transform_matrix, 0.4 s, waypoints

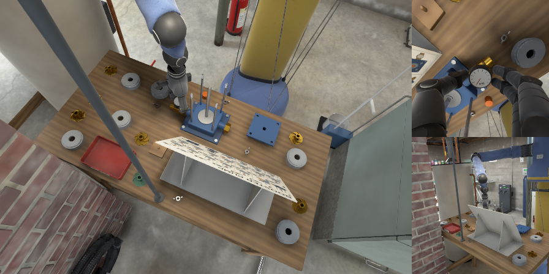R 699 -390 82, 0 0 -100, -83 -56 0, 50, tips 0 -37 176, 15 36 178, -15 35 178. Base. Camera 1196 -211 900, -42 -4 -91, -23 97 6
matrix: 0.558 -0.830 0.001 0.699 -0.830 -0.558 -0.002 -0.390 0.002 0.001 -1.000 0.082; gripper: 0.050; thumb: 0.000 -0.037 0.176; index: 0.015 0.036 0.178; middle: -0.015 0.035 0.178
base: 0.000 0.000 0.000

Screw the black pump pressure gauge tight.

matrix: 0.978 -0.211 0.001 0.698 -0.211 -0.978 -0.001 -0.389 0.001 0.000 -1.000 0.082; thumb: 0.000 -0.036 0.176
